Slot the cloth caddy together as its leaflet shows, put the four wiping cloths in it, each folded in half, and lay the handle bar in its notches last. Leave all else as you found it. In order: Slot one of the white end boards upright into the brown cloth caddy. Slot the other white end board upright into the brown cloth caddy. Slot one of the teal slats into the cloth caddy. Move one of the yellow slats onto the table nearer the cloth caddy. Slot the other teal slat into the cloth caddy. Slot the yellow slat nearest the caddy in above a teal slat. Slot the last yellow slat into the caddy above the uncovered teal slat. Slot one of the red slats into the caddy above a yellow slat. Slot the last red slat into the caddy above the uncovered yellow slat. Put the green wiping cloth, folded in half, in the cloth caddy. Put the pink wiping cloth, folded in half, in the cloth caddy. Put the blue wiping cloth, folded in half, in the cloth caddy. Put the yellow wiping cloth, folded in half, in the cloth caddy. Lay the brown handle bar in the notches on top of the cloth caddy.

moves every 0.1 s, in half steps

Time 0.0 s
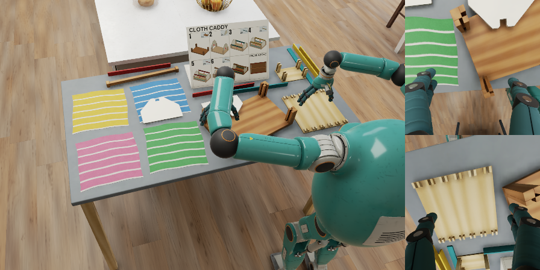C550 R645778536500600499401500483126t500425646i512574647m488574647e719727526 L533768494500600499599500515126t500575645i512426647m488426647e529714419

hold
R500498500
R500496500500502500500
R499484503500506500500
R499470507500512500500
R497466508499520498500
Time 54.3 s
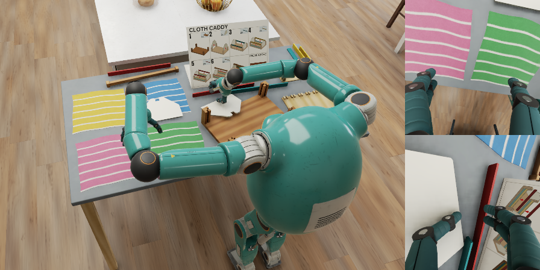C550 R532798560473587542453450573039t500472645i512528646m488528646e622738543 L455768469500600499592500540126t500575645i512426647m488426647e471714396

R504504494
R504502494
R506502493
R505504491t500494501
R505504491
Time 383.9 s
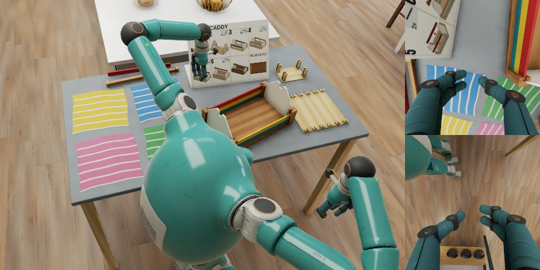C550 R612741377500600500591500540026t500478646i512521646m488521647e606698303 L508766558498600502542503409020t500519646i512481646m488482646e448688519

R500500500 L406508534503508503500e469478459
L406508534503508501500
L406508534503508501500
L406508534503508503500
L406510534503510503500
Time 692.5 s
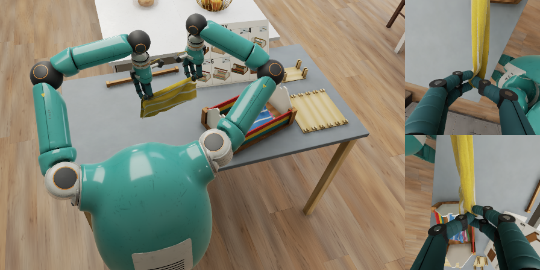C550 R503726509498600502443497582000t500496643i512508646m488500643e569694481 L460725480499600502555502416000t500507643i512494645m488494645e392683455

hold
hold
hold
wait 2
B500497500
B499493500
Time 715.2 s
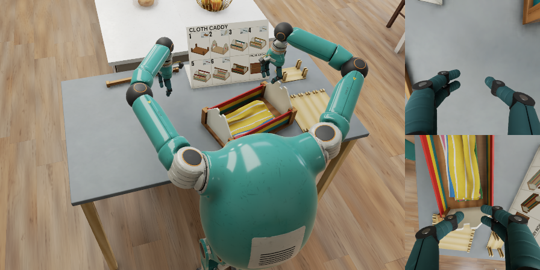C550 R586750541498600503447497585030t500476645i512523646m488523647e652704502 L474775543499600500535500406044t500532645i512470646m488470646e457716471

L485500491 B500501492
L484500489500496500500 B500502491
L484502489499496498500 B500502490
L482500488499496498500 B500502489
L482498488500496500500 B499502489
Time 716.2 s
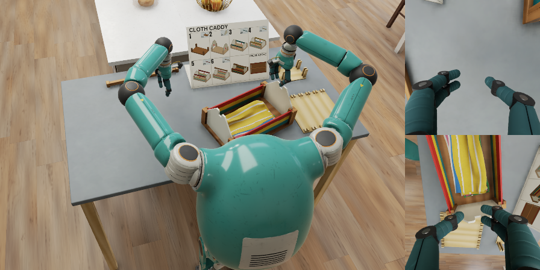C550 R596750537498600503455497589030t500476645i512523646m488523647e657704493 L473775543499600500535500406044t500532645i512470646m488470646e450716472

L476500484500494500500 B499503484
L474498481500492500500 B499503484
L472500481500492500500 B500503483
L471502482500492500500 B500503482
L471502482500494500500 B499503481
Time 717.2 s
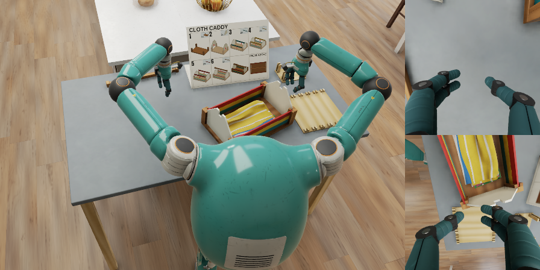C550 R611750529499600503469497595030t500476645i512523646m488523647e665704476 L473775543499600500536501407044t500532645i512470646m488470646e442714475

L466500476500492500500 B499504478
L466500476500490500500 B500504478
L466500476500490500500 B500504477
L464500476499490498500 B499504477
L464500476499492498500 B499504477
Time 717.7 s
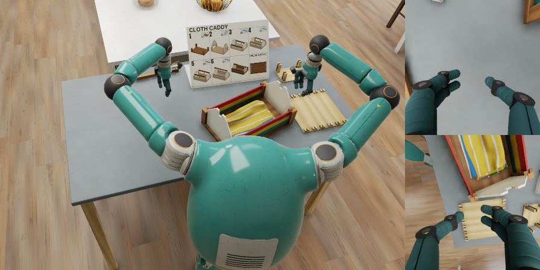C550 R619750523499600503477497597030t500476645i512523646m488523647e668704466 L473775543500600500536500407044t500532645i512470646m488470646e438713477

L462498473500492500500 B499505476
L463500475500490500500 B499505476
L463502475498490501500 B499504476
L462500473498490501500 B499504476
L462498473500490500500 B499505475
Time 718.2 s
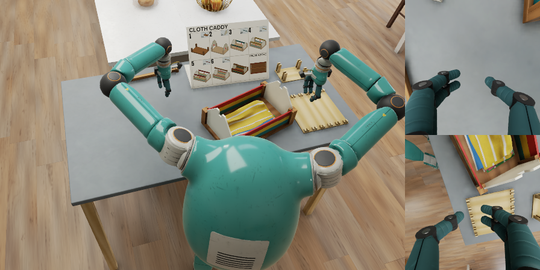C550 R627750516499600503486497599030t500476645i512523646m488523647e671704454 L473775542499600500536500407044t500532645i512470646m488470646e434712479

L462500473500490500500 B499505475
L460502474500490500500 B499505475
L461500475500490500500 B499504476
L463498475500490500500 B499504475
L462498473500490500500 B499505475
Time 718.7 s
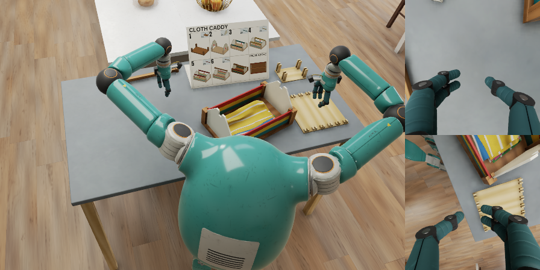C550 R635750508500600503496497600030t500476645i512523646m488523647e672704442 L473775542499600500536501407044t500532645i512470646m488470646e431710480

L461500471500490500500 B499505475
L460502474500490500500 B499505475
L463500475500490500500 B499505475
L463500475498490501500 B499504476
L463500475498490501500 B499504476
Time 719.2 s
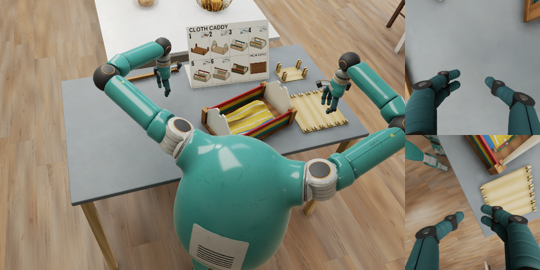C550 R640750500500600503504497600030t500476645i512523646m488523647e672704430 L472775542499600500536500407044t500532645i512470646m488470646e429707482

L462500473500490500500 B499504476
L462500473500490500500 B499505476
L463500475500490500500 B500505477
L464500476500490500500 B500504477
L466500476500490500500 B499504477
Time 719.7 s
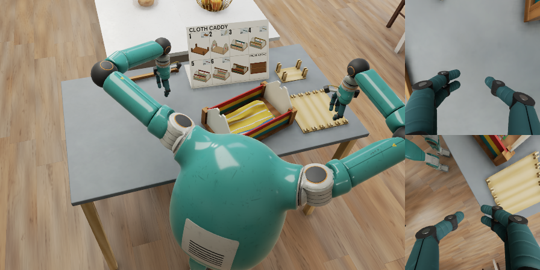C550 R647750491500600503514497599030t500476645i512523646m488523647e671704419 L472775542499600500537501407044t500532645i512470646m488470646e427704484

L467500475500492500500 B499504477
L466500476500492500500 B499504478
L464500478500492500500 B499504479
L466500478500492500500 B499504479
L468500477498492501500 B499504479
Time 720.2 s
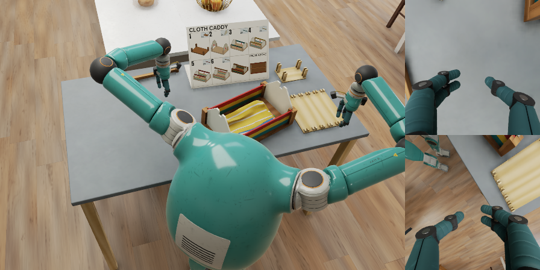C550 R651750482501600503523497597030t500476645i512523646m488523647e670704409 L472775542499600500536501407044t500532645i512470646m488470646e427700484

L469500479498492501500 B499504479
L470500480500492500500 B499504480
L470500480500492500500e484496468 B500504481
L472500480500492500500 B500503482
L474500481500492500500 B499503482
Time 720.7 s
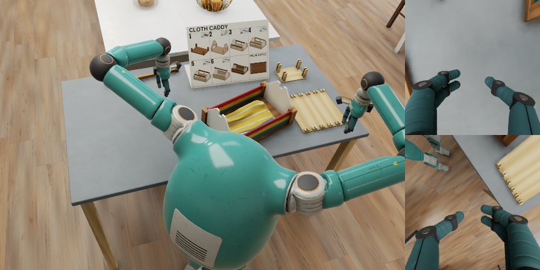C550 R655750474501600503530497595030t500476645i512523646m488523647e668704400 L472775542499600500536501407044t500532645i512470646m488470646e427698485

L474498481500492500500 B499503483
L472500481500494500500 B499503484
L473500483500494500500 B499503484
L478500485500494500500 B500503485
L480500485500494500500 B500503486
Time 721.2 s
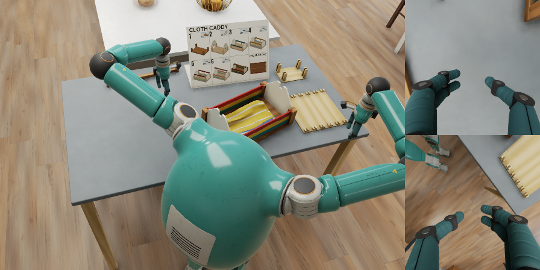C550 R657750468501600503535497594030t500476645i512523646m488523647e665704392 L471775542499600500536501407044t500532645i512470646m488470646e427696485

L478500485500494500500 B499502487
L479500487500494500500 B499502487
L481500486500496500500 B500502488
L484500487500496500500 B500502489
L485500491498496501500 B500502490
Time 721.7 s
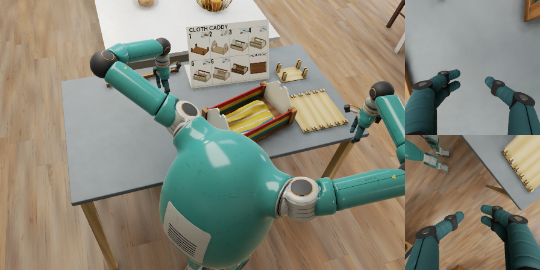C550 R658750462501600503540497592030t500476645i512523646m488523647e663704386 L471775542499600500537501407044t500532645i512470646m488470646e428694485

L485500491498496501500 B499502490
L485500491500496500500 B499502491
L487500490 B500502493
L491500493500498500500e491504489 B500501494
L492500497 B500501494
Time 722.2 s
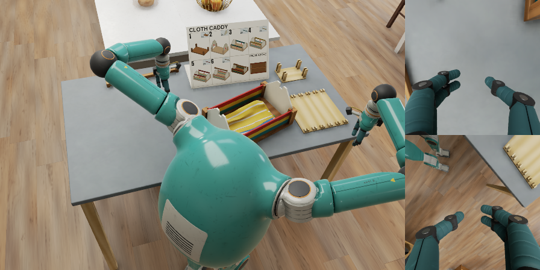C550 R659750459501600503543497590030t500476645i512523646m488523647e662704383 L471775542499600500536500407044t500532645i512470646m488470646e428694486

L493500494500498500500 B500501495
L493502494500498500500 B500501496
L495500498500498500500 B500500497
L497500499 B500500497
L499500498
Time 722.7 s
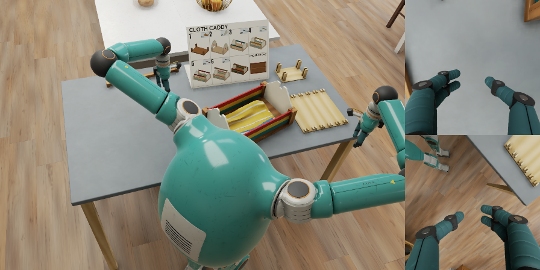C550 R660750457501600503544497590030t500476645i512523646m488523647e661704381 L472775542499600500536500407044t500532645i512470646m488470646e428694486

L499500498
hold
hold
hold
L499500503
L496500506
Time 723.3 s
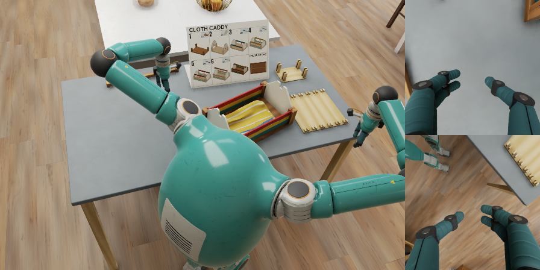C550 R660750457501600503544497590030t500476645i512523646m488523647e661704381 L471775542499600500536500407044t500532645i512470646m488470646e428694486

L490502517
L485504531
L479506542
L474508550
L471508554
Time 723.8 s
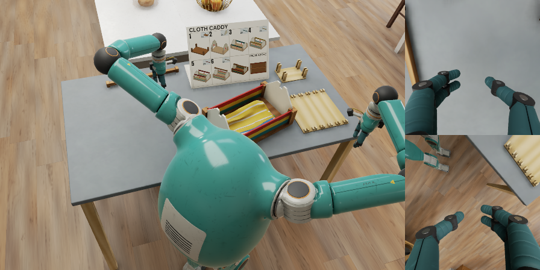C550 R660750457501600503544497590030t500476645i512523646m488523647e661704381 L466776551499600500536500407044t500532645i512470646m488470646e430695491

L469508555
L469508555
L471506554500502500500
L471506554
L472508556
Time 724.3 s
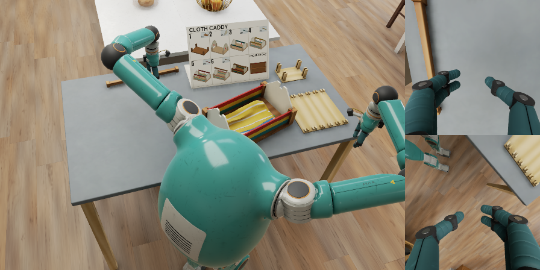C550 R660750457501600503544497590030t500476645i512523646m488523647e661704381 L457778568500600499536499407044t500532645i512470646m488470646e434697500

L472508556
L471510554
L470514552
L472518551
L474524550
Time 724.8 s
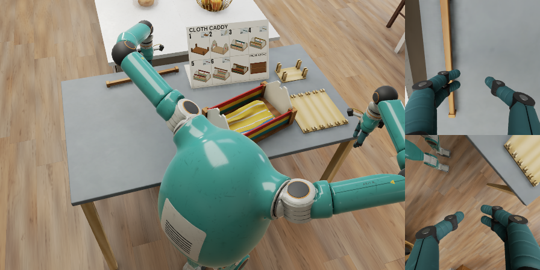C550 R660750457501600503544497590030t500476645i512523646m488523647e661704381 L449782583500600499536499407044t500532645i512470646m488470646e440702510

L475528548
L477530547
L476530545
L480526539
L485520531503500501500
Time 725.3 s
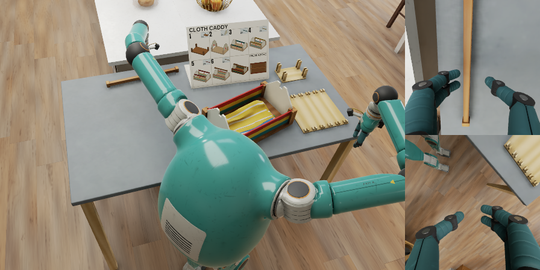C550 R660750457501600503544497590030t500476645i512523646m488523647e661704381 L443790594500600499535499407044t500532645i512470646m488470646e450712522

L491512519
L495506509
hold
hold
hold
Lt500496500i500505500m500505500
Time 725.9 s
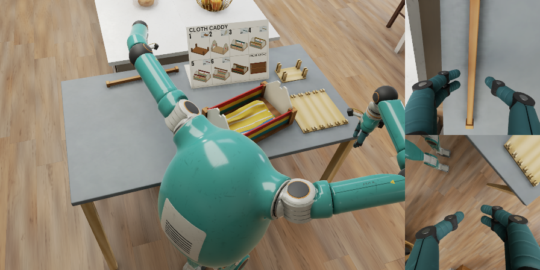C550 R660750457501600503544497590030t500476645i512523646m488523647e661704381 L442791596500600500535500407044t500531645i512470646m488470646e453714524

hold
L500502500t500496500
hold
Lt500492499i500506499m500506499
Lt500499500i500501500m500501500
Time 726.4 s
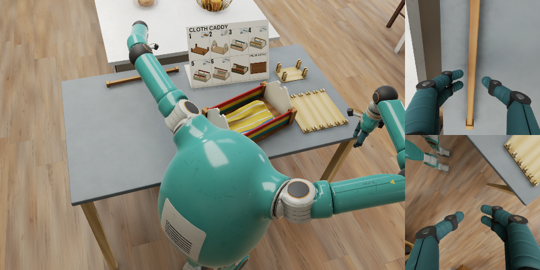C550 R660750457501600503544497590030t500476645i512523646m488523647e661704381 L442791596499600500536500407030t500524645i512477646m488477646e453715524

L500502500t500494499i500505499m500505499
L498508501t500503501i500498501m500498501
L498514501
L498520501
L498520501
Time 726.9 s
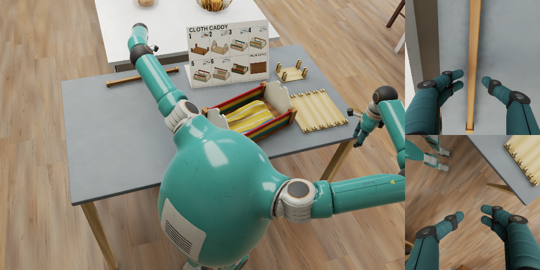C550 R660750457501600503544497590030t500476645i512523646m488523647e661704381 L442795596500600500535500407033t500526645i512476647m488476647e453716525

L497522499500502500500i500499500m500499500
L500522500
L500522500
L498518501
L498514501e509504505
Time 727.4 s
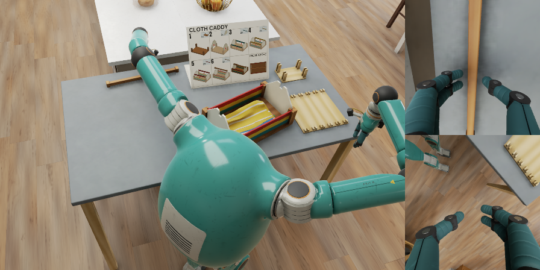C550 R660750457501600503544497590030t500476645i512523646m488523647e661704381 L441800596500600500535500406034t500526645i512475647m488475647e454719526

L500512500
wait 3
L500500500
hold
hold
L500502500t500495500i500506500m500506500
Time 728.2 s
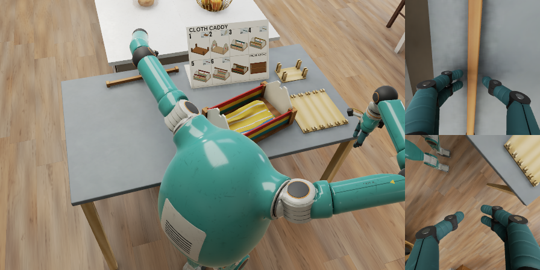C550 R660750457501600503544497590030t500476645i512523646m488523647e661704381 L441802596500600500535500406034t500526645i512475647m488475647e455720526

hold
L500502500t500495500i500506500m500506500
L500502500t500495500i500506500m500506500
L500502500t500495500i500506500m500506500
Lt500495500i500506500m500506500
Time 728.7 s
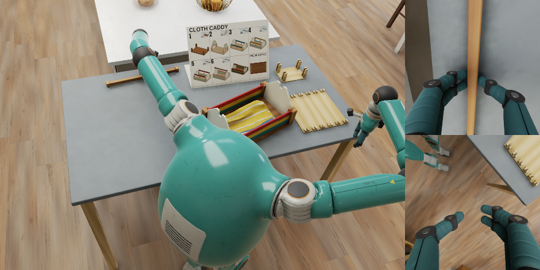C550 R660750457501600503544497590030t500476645i512523646m488523647e661704381 L441802596500600500535500406016t500518646i512484647m488484647e455720527

Lt500495500i500501500m500506500
Lt500499499i500502499m500502499
Lt500493497i500506497m500505497
Lt500487494i500511495m500510495
Lt500483493i500513495m500512495
hold
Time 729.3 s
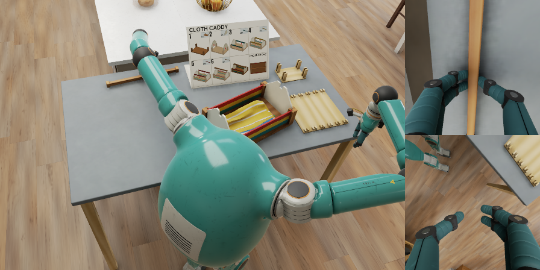C550 R660750457501600503544497590030t500476645i512523646m488523647e661704381 L441802596500600500535500406013t500516645i512486646m488486646e455720527

hold
L500498500t500485494
L498494501
L497482497
L495470493
L491460489
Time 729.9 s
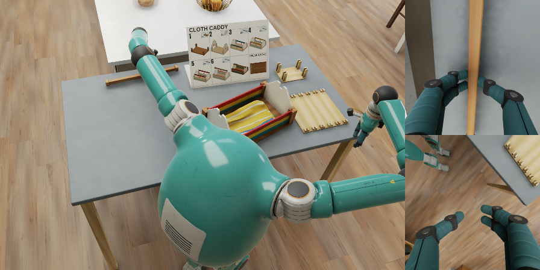C550 R660750457501600503544497590030t500476645i512523646m488523647e661704381 L441799596499600500535500406012t500516645i512486646m488486646e454717525

L490456482
L494458472
L499462461
L501464458
L502466455499500498500
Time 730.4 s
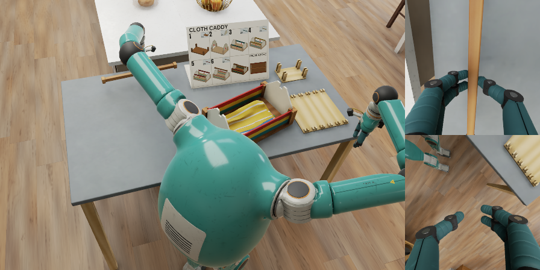C550 R660750457501600503544497590030t500476645i512523646m488523647e661704381 L439789588499600500535500406012t500516645i512486646m488486646e444706516

L504466455
L504466455
L504468455
L506468454
L509468455
